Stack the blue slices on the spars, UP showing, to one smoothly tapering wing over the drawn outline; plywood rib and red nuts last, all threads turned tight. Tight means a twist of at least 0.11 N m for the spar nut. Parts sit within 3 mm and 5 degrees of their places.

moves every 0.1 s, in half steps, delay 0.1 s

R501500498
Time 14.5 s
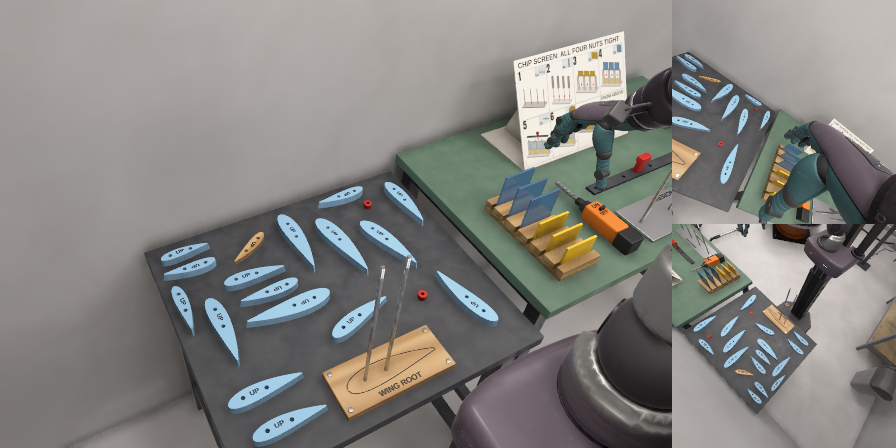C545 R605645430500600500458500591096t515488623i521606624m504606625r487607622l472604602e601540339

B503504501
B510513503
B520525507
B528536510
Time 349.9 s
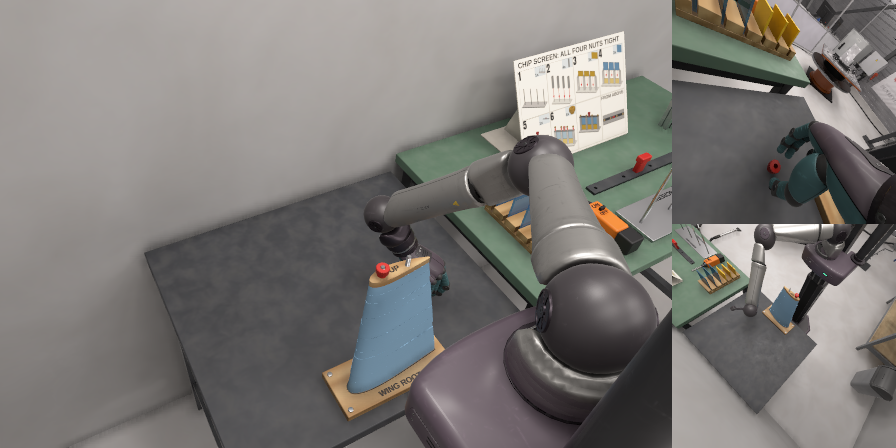C545 R560754450500600500596500472037t515521624i524573626m506573625r490540566l478539560e587642421

hold
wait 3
R504520495t500503500i500498500m500499500
R509538492t501510499i499494499m500496499r500500498l500500498
R510540491t500504500i500497500m500498500r500500499l501500500
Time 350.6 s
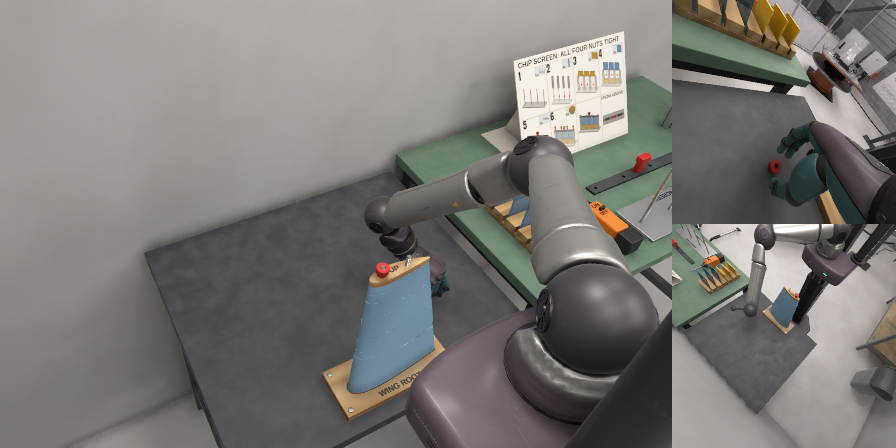C545 R560757450500600500596500472032t515524624i524571625m506572625r490540566l478539560e586644421

R506526494t500510498i499494499m500494499r500500498l501501498
R501510496500500500500t499496501i500501501m500500501r500500501l500500501
Ri500502500
hold
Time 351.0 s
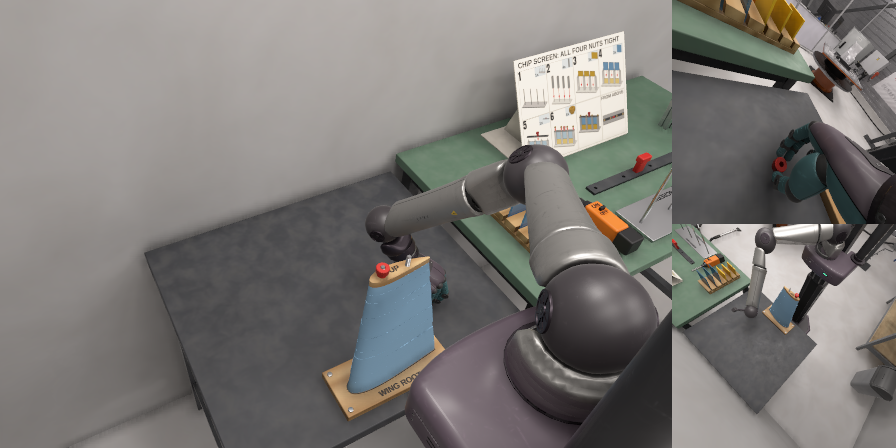C545 R561760449500600500596500472030t515525624i523569625m506570626r490540566l478539560e586646420

Rm500501500
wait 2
Rt500506500i500496500m500495500
hold
Rt500506500i500495500m500495500
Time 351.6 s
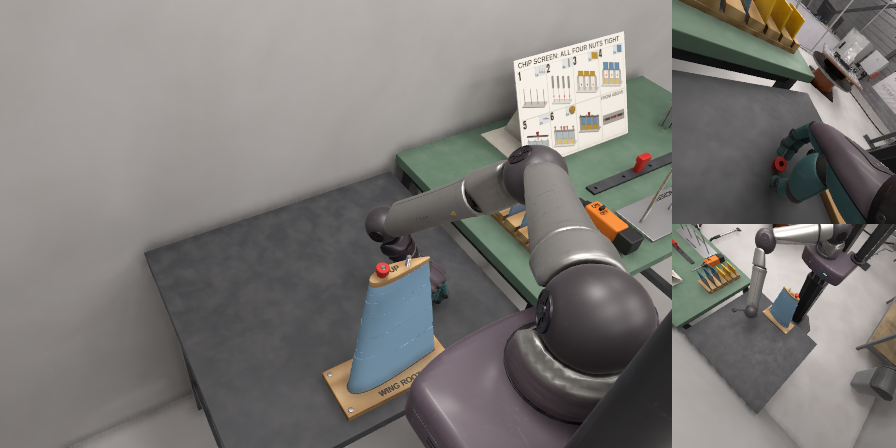C545 R561760449500600500596500472023t515528625i523567625m506566626r490540566l478539560e586646420

Rt500505500i500495500m500494500
Rt500505500i500495500m500495500
Rt500505500i500495500m500494500
Rt500502500i500499500m500499500
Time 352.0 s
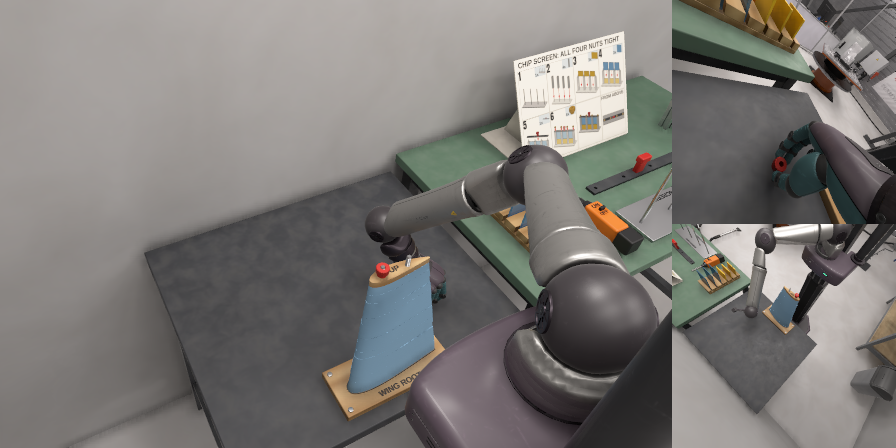C545 R561760449500600500596500472015t515531625i524563626m506561626r490540566l478539560e586646420

Rt501507498i500498499m500498499r500500499l501500499
Rt501512496i499496498m500496497r500500497l501500497
Rt501514495i499494498m500494497
R501486498t501512496i499493498r500500497
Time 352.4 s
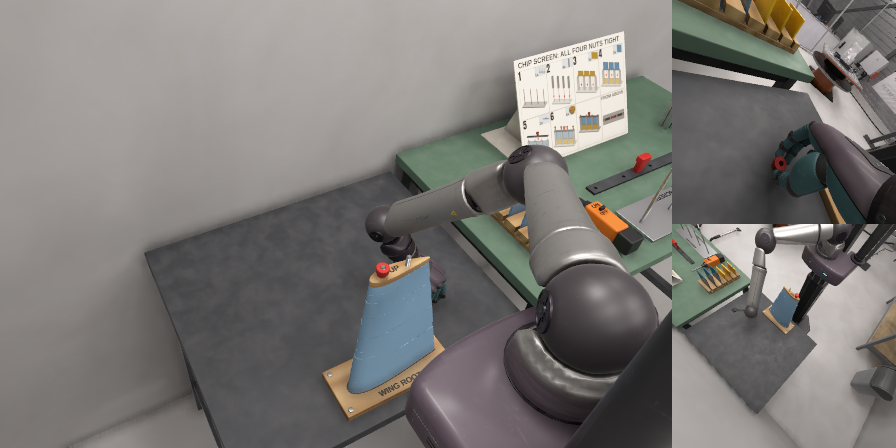C545 R561760449500600500596500472013t515534624i524563625m506561625r490540564l479539557e586646420

R501464498t501512496i499492498m500493498r500500497l501501497
R497438501500494500500
R489418501500484500500r500500497
R482410504500466500500r500500497l500500498
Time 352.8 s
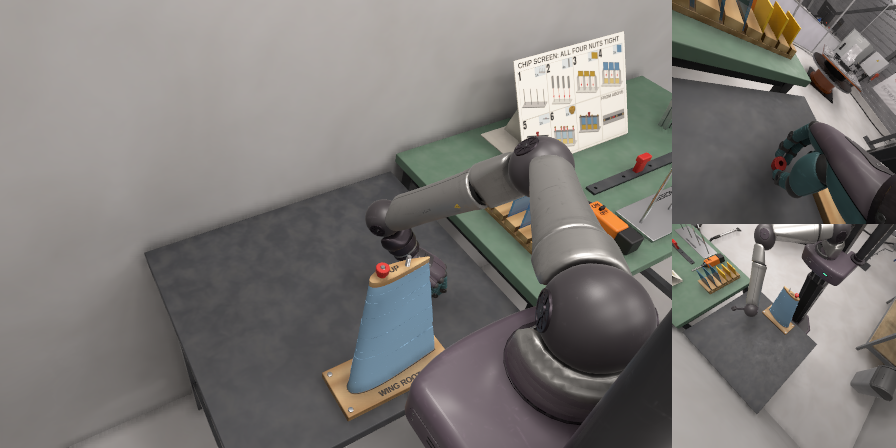C545 R560752449500600500597500475013t515533624i524563625m507560625r490540561l479540555e588639422

R475408504500446500500
R472414508500428500500t501513496r500501497l500500498
R473422506500420500500e504418501
R475428506501416498500e509422497
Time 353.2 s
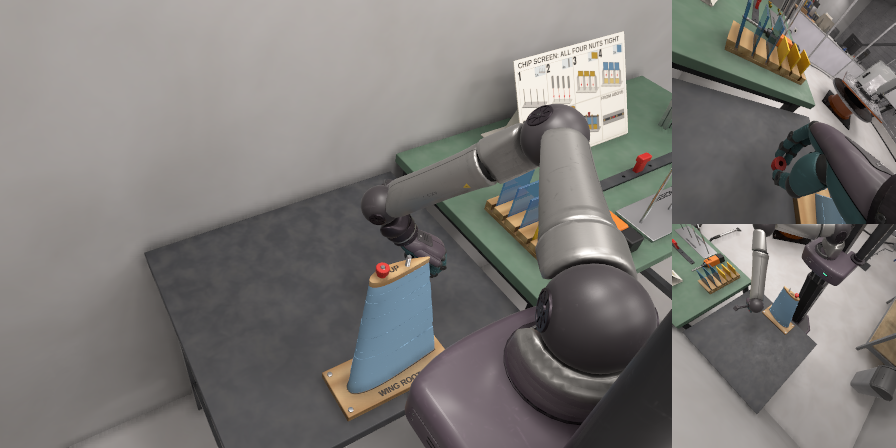C545 R556737450500600500599500511013t515533624i524563625m507560625r490541557l479540552e588625423

R475432504501416498500r499501499l500501499e511420493
R475432506500416500500e514422490
R475432504500416500500
R475432504500416500500r500502499l500501499
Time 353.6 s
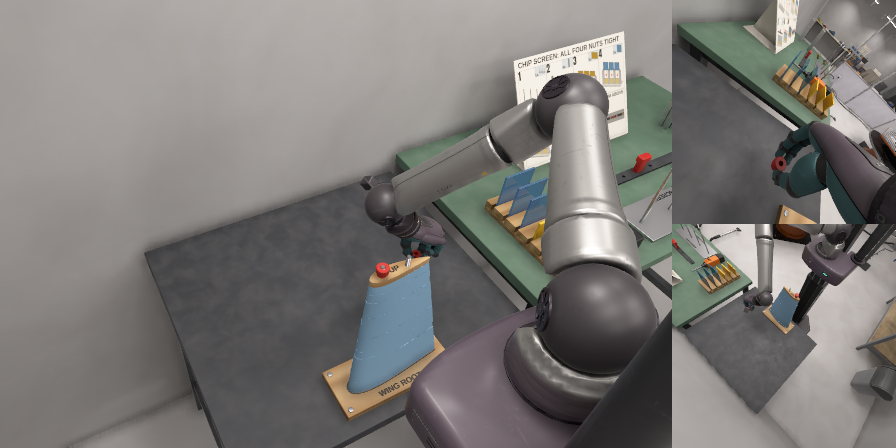C545 R551725452500600500578500562013t515533624i524563625m507560625r490542557l478541551e591611421

R474434502500416500500
R474434502500416500500
R472432501500416500500e534424467
R472432501500416500500e538426462
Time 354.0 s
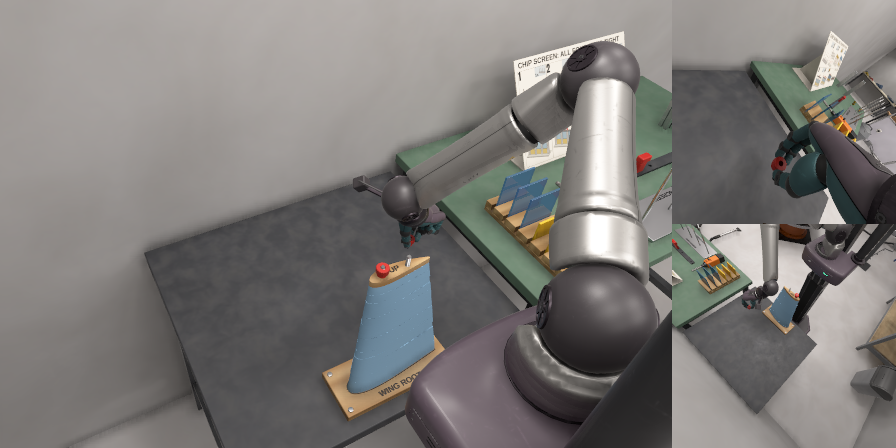C545 R547714453500600500540500592013t515533624i524563625m507560625r490543556l478542551e595597417

R473432499500416500500e542428457
R473432497502416501500
R474432496501416503500
R475432494499416502500
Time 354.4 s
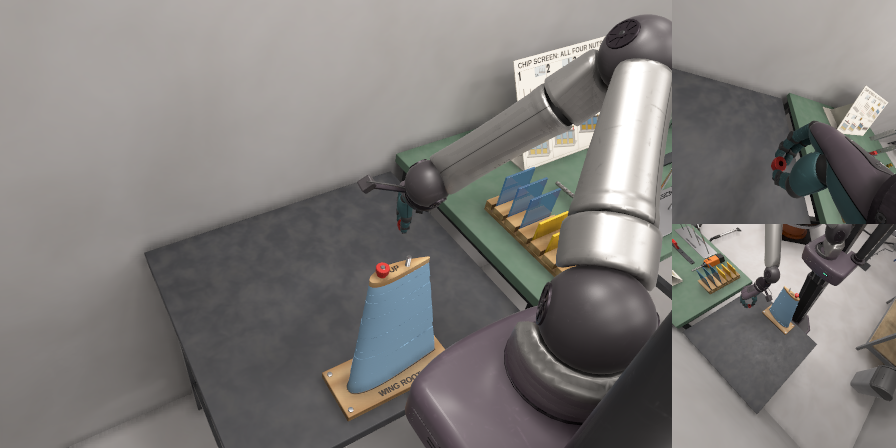C545 R542702452500600500492500600013t515533624i524563625m507560625r490543556l478542551e601585409

R475432492499416502500e516426446
R474432489500416500500e501426448
R475434485500416500500
R476434483499416502500
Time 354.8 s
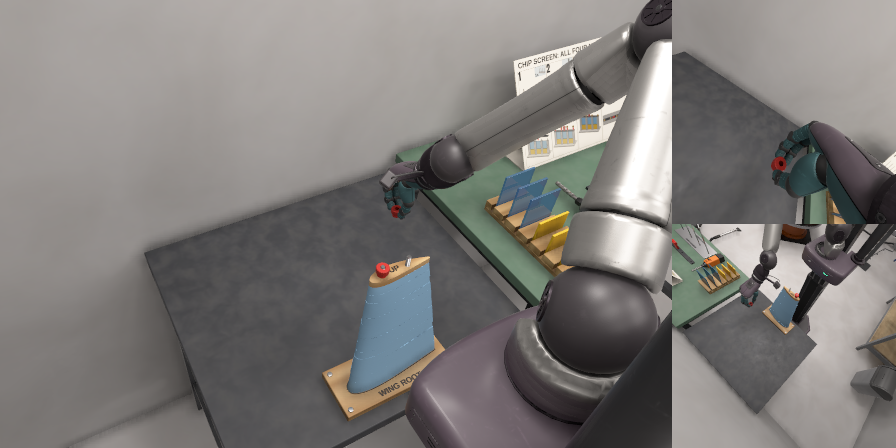C545 R538693451501600500450500587013t515533624i524563625m507560625r490543556l478542551e602572400

R477434480499416502500
R479434474499416502500
R481436468499416502500
R486438461499416502500
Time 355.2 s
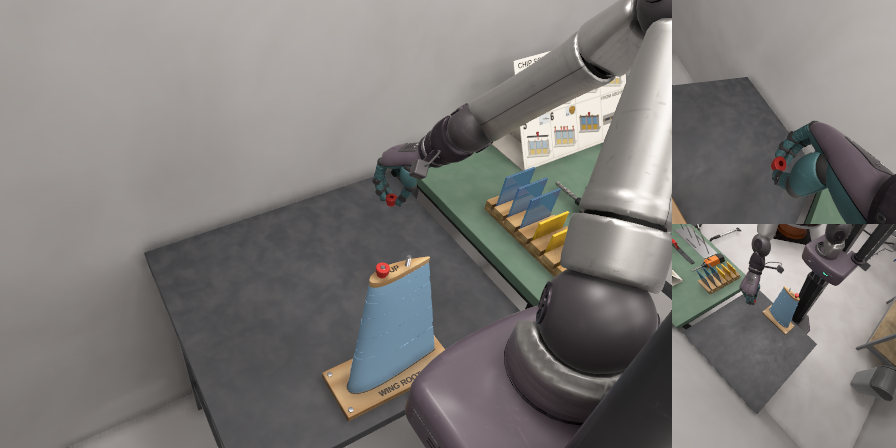C545 R534682447500600501415500553013t515533624i524563625m507560625r490543556l478542551e594561393

R487442456498416499500
R491448451498418499500
R494452447498418499500e489488488
R496458444497416501500e492494493
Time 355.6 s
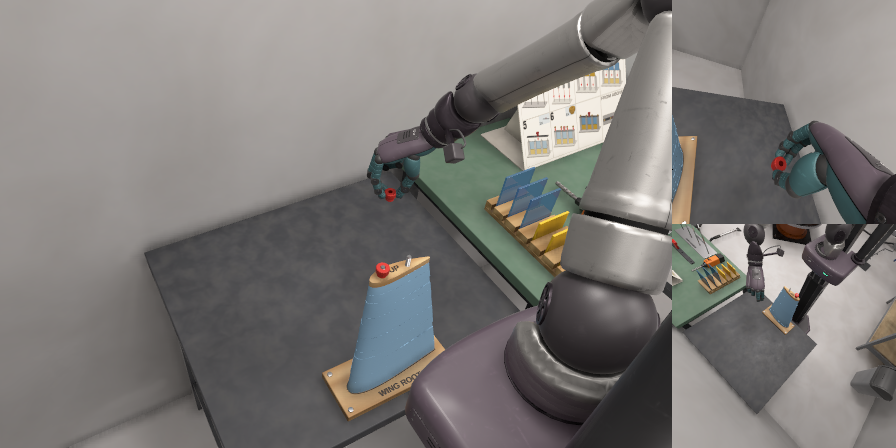C545 R532672438500600501400500501013t515533624i524563625m507560625r490543556l478542551e592558389

R499462441498416499500e492496497
R498468436500416500500e493500502
R500472432500416500500e492500504
R500478430497416501500e489502507
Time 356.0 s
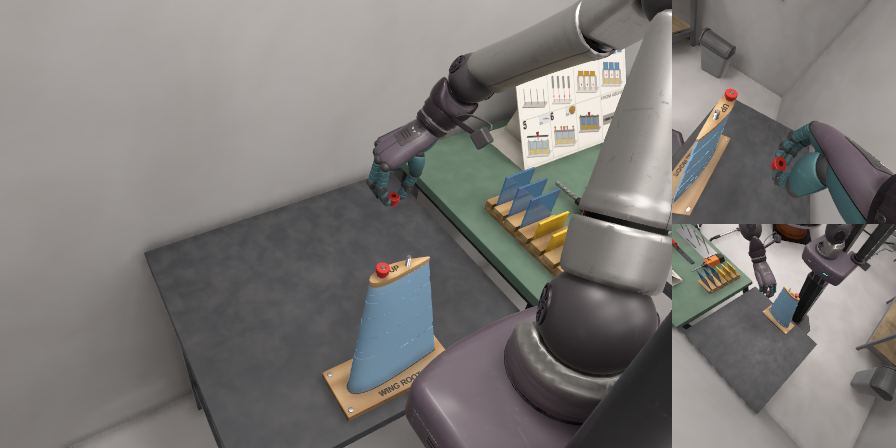C545 R532667429500600501409501459013t515533624i524563625m507560625r490543556l478542551e591557388

R502482431498416499500
R501486429498416499500
R500490426498416499500
R497494421498422499500
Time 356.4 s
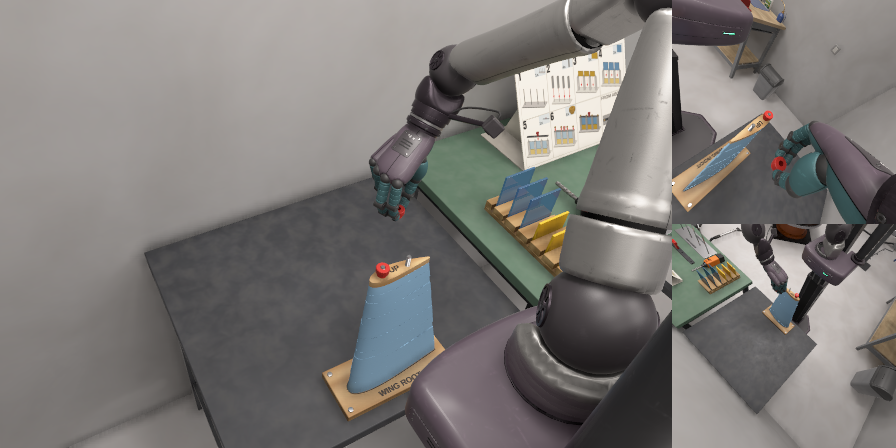C545 R532665417500600501439501420013t515533624i524563625m507560625r490543556l478542551e589557389

R496498417498432499500
R498502419500448500500
R496504429500466500500
R498504449
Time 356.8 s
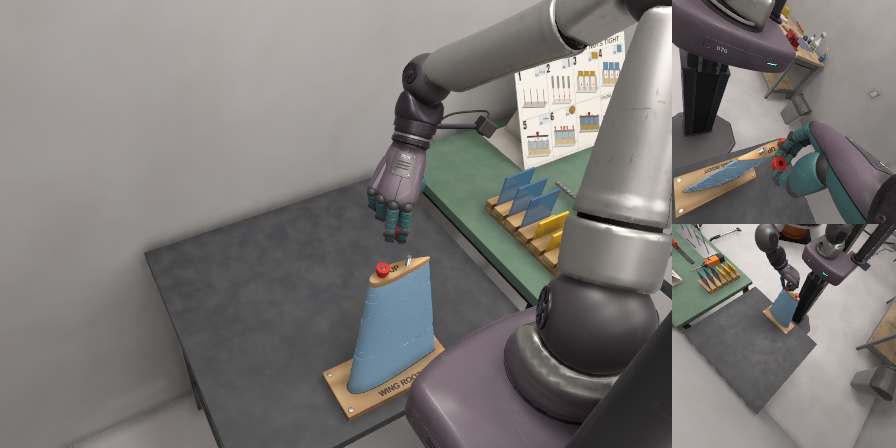C545 R532665403500600501471501404013t515533624i524563625m507560625r490543556l478542551e586555387

R499502470
hold
hold
R501500498
hold
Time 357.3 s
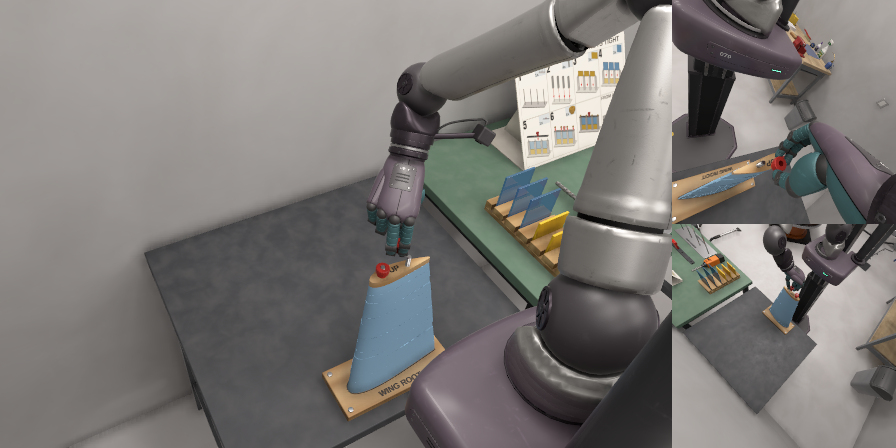C545 R532665401500600500472500404013t515533624i524563625m507560625r490543556l478542551e585554387

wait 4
R516500497
R527504494
R529506495
R520508496
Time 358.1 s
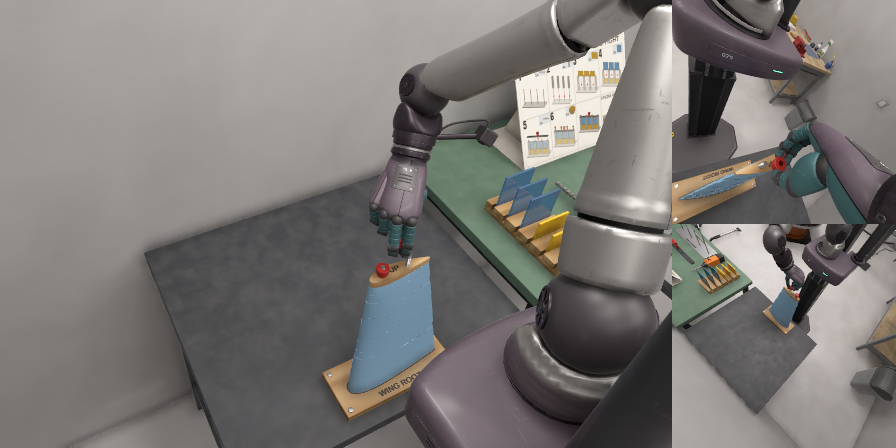C545 R535666400500600500472500404013t515533624i524563625m507560625r490543556l478542551e587554386

R511508498
R505510497
R503510497
R501510498
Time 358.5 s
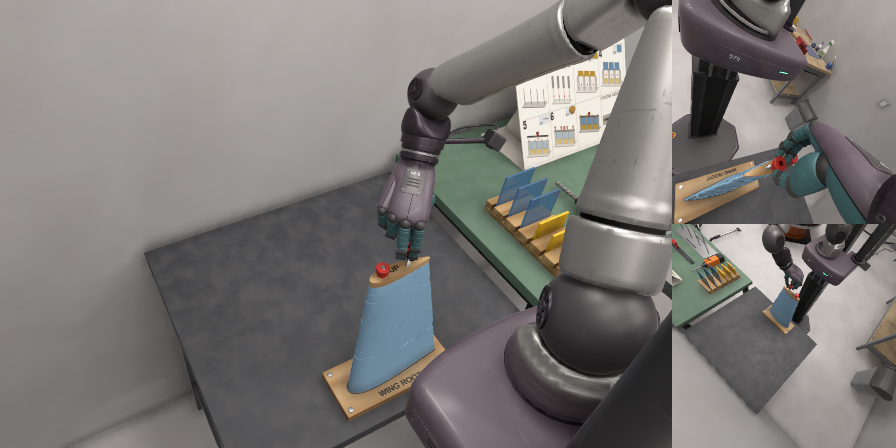C545 R536668400500600500472500404013t515533624i524563625m507560625r490543556l478542551e587555386

R501508498
hold
hold
R503504497
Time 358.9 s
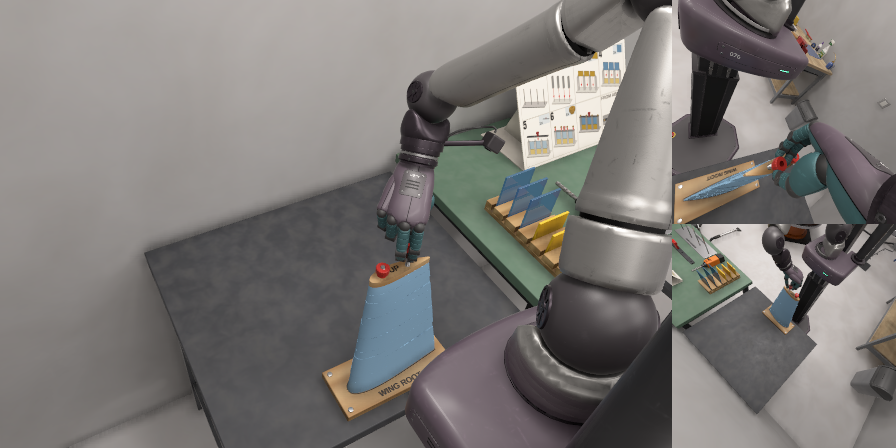C545 R536668400500600500472500404013t515533624i524562625m507560625r490543556l478542551e587555387

hold
hold
R505502497
R506500500
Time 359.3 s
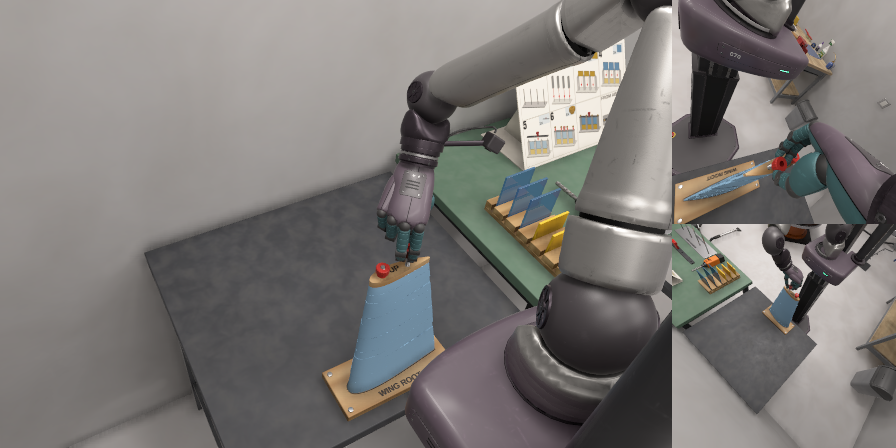C545 R536668400500600500472500404013t515533624i524562625m507559625r490543556l478542551e587555387

R501500496
R494500494
R492500497
R497500503
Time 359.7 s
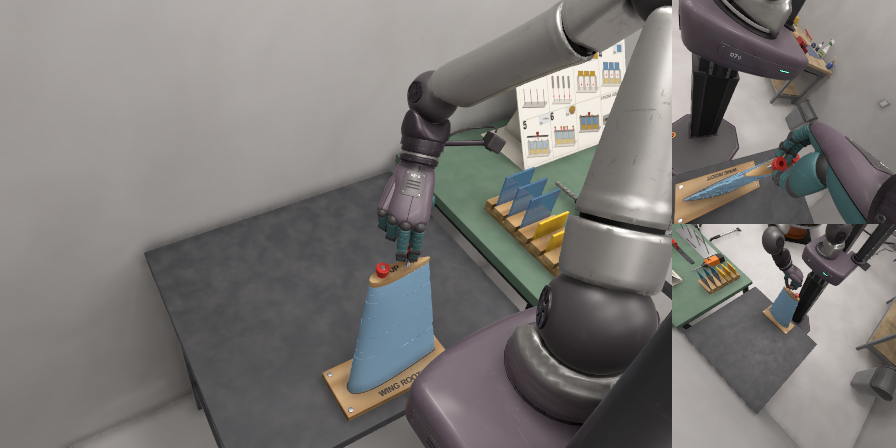C545 R535668400500600500472500404013t515533624i524562625m507560625r490543556l478542551e587555387

R506500500
R511500491
R512500496t502512497i499492498m499494497
R510502501
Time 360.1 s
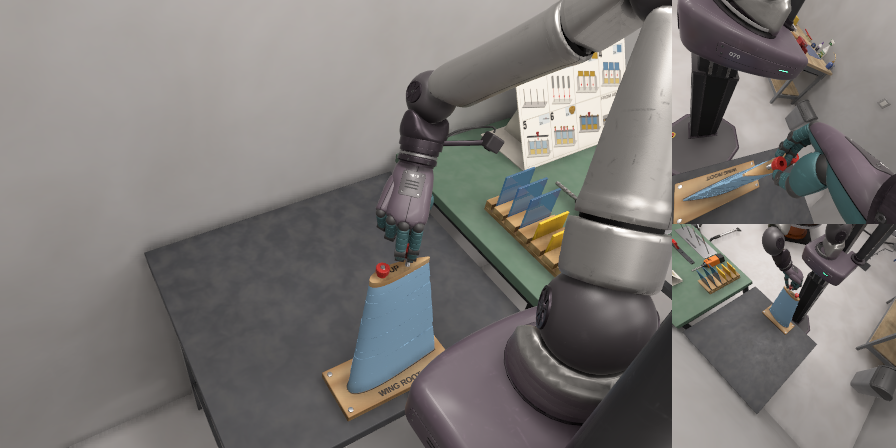C545 R536668400500600500472500404013t515533624i524563625m507560625r490543556l478542551e587555387

R503502505
R498502499
hold
hold
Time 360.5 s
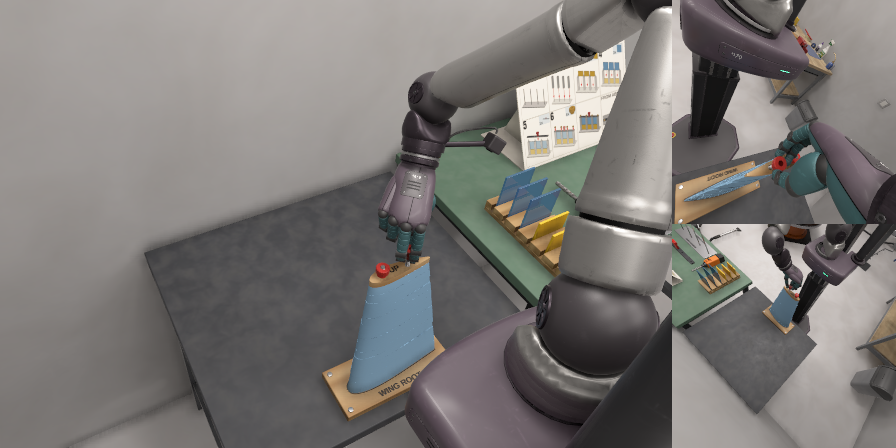C545 R536669400500600500472500404013t516533625i524563626m506559625r490543556l478542551e587555387

R501500498
Rt500512496i498492497m500496498
hold
hold
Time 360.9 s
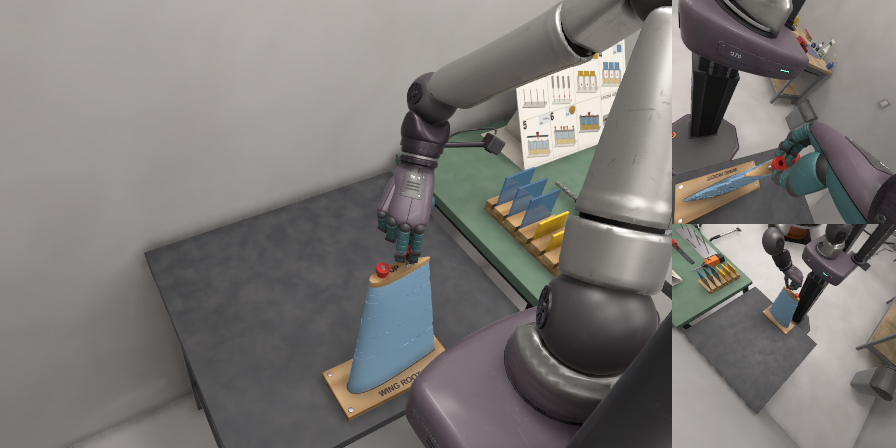C545 R536669400500600500472500404013t515533624i524563625m506559625r490543556l478542551e587555387

R501506498
R501510498
R503514499
R503514499
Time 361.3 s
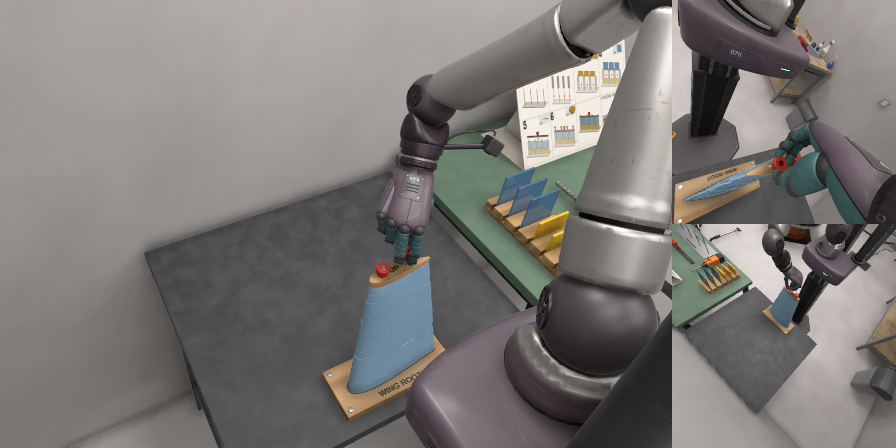C545 R536671400500600500472500404013t515534624i524563625m506560625r490543556l478542551e587556388

R503512499
R501508498
R501504498
hold
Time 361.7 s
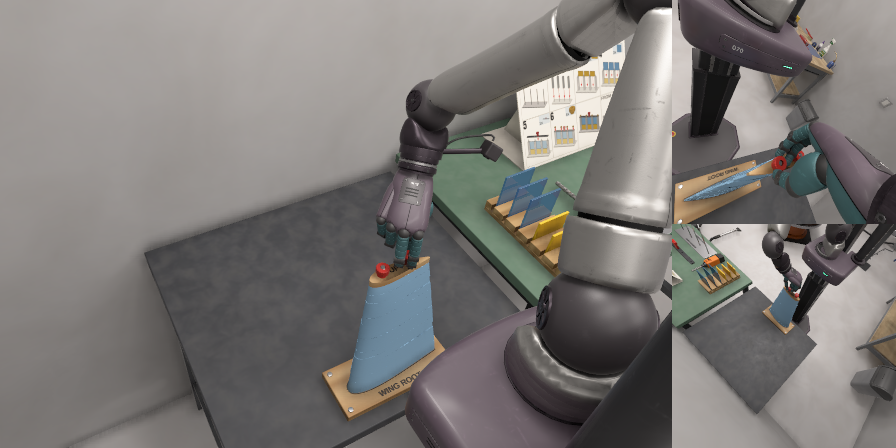C545 R536672400500600500472500404012t515534624i524563625m506560625r490543556l478542551e587557390

hold
R503500499500506500500t501513496i498489497m500494498
R501500498500538500500t501518494i498487496m500492497
R501500498500574500500t502519493
R501500498500602500500t502520493i498486495m500492497
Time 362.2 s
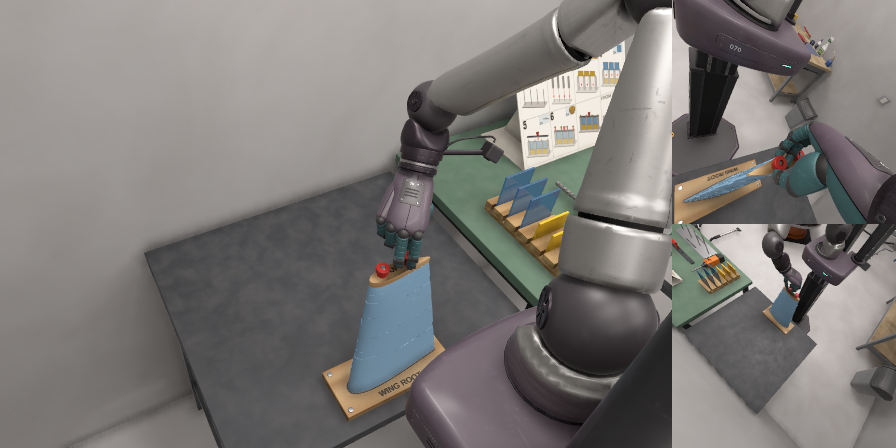C545 R536672400500600500455500411011t514534624i524563625m506558624r490543556l478542551e589556387

R501500498500616500500m500494498
R501500498500618500500t503520493
R499500497501620503500
R499500497501618503500
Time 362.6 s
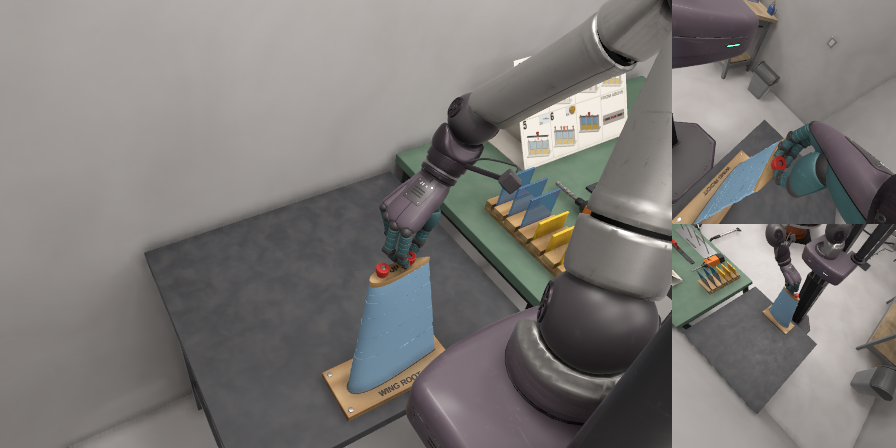C545 R536672400501600500413500450010t513534624i525561625m506556624r490543556l478542551e594550376

R499500497502620501500
R496500499500618500500t505521493m500497499
R496500499500618500500
R497502497498616499500t507522492i497490496m500499499
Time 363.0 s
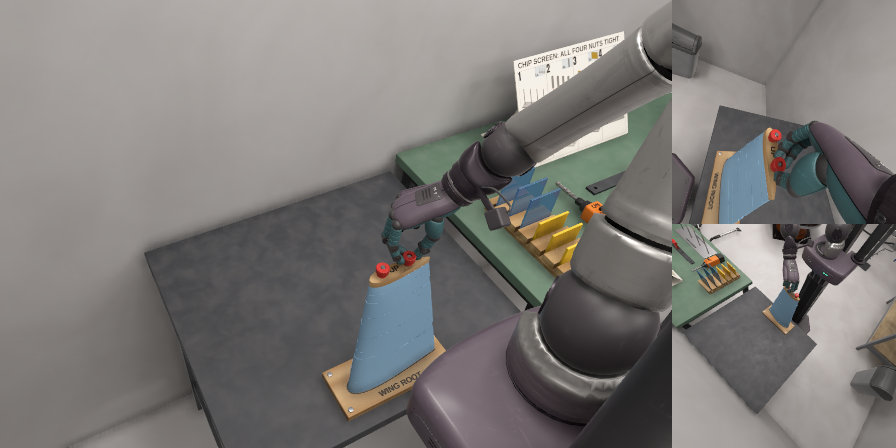C545 R536672400500600500403500526010t511532625i524559624m506554624r490543556l478542551e600547366

R499502496498616499500
R499498497498620499500t511523492
R498496499502622501500t513522492
R494496500504622501500
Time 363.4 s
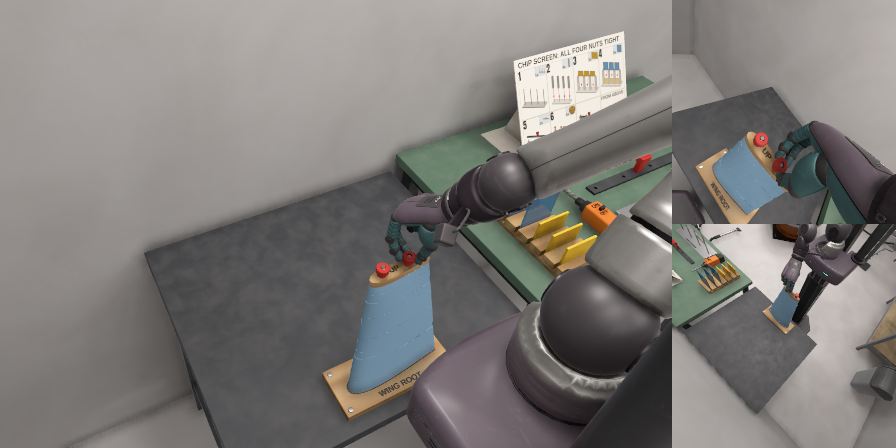C545 R537673400501600498435503576009t510534624i524560624m506556624r490543556l478542551e624566377

R492496499504620501500
R489498501504620501500
R491498503504620501500
R491496503503620499500t511522492i497488496
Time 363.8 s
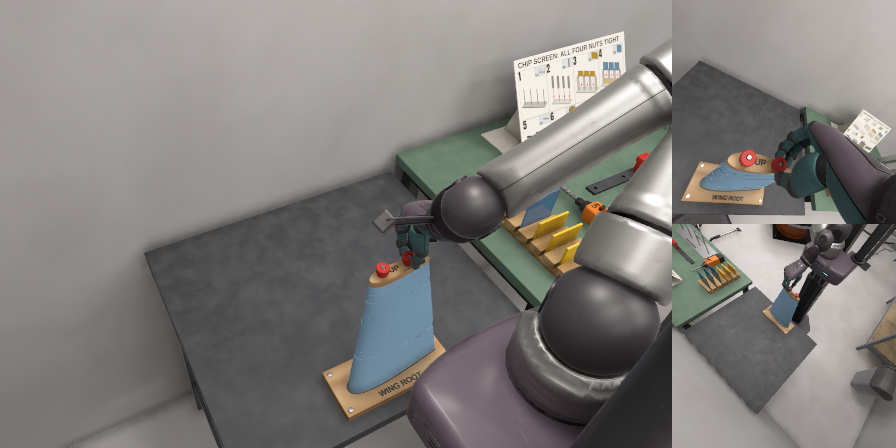C545 R537673399499600498499502600010t511533624i524560624m506556624r490543556l478542551e603565393

R492496504503618499500
R492498504502618501500
R494498504502618501500
R494498504502620501500t512523492m500499500
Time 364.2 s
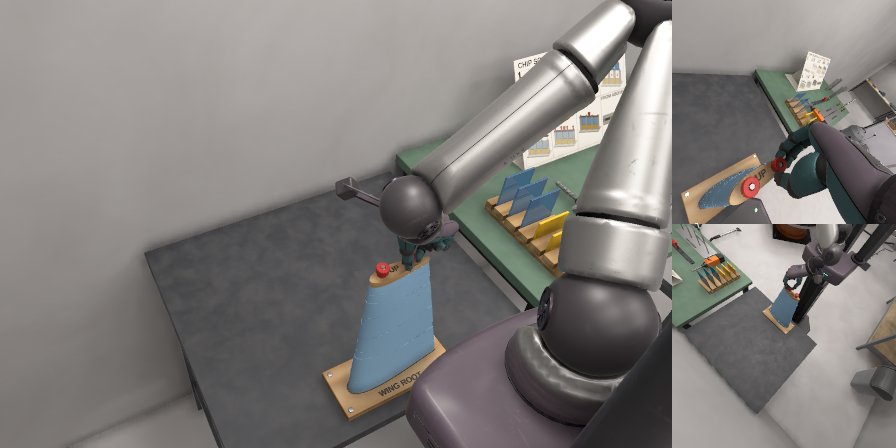C545 R537672399499600500563501578010t512533624i523560625m506556624r490543556l478542551e585566400

R496498505502620501500
R496500505502620501500
R498500506500620500500
R500500506500620500500
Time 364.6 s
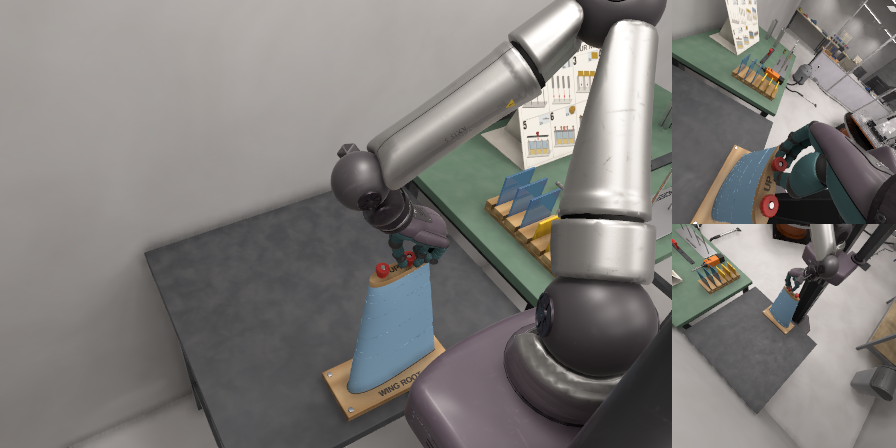C545 R537672398499600502599500511010t513533624i523561625m506555624r490543556l478542551e579569403

R501500504500620500500
R501500504502620501500
R503500505502620501500
R503500503502620501500
